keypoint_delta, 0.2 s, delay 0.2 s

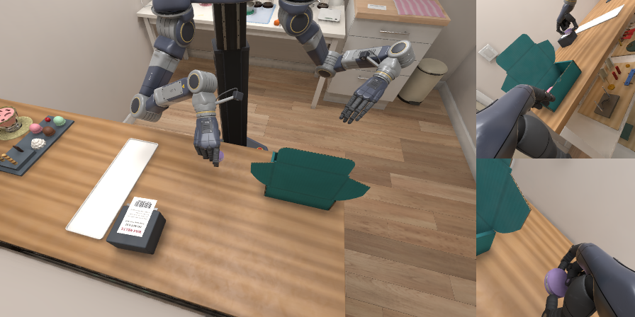R -75 585 425, 7 98 -17, 5 -18 -98, 24, tips 16 20 106, 16 74 107, 6 44 67, -10 41 60, -21 40 54. L 407 578 626, -21 96 -18, 72 27 64, 96, tips 15 12 123, 21 -106 124, 4 -106 125, -13 -107 122, -28 -104 102. Base. Camera 712, -1 81 59, 100 1 0

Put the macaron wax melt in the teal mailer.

R592501528492500497513501509t500503499i500498500m500500500r500500500l500500500 L500500500500500500500500500 B500500500
